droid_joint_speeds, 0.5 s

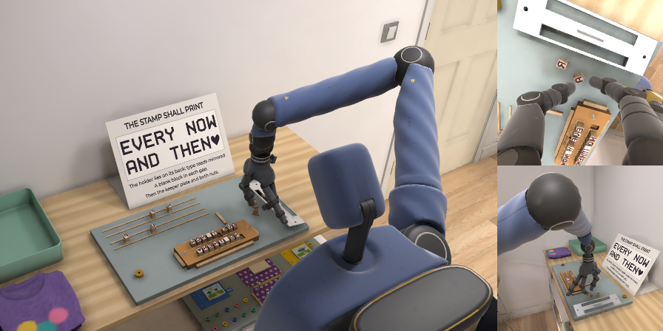R joints 123 38 -127 118 -65 16 -32, 678 -216 74, 0 0 -100, -96 -29 0, 72, tips 0 -19 177, 15 24 178, -15 126 155. Torso joints 551. Base. Camera -499 650 1310, 66 -46 -60, -54 -84 6

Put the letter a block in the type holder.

[-0.05, -0.01, -0.01, -0.03, 0.02, -0.04, -0.01, 0.52, 0.000, 0.000, 0.000, 0.000, 0.000, 0.000, 0.000, 0.000, 0.000, 0.000, 0.000, 0.000, 0.000]
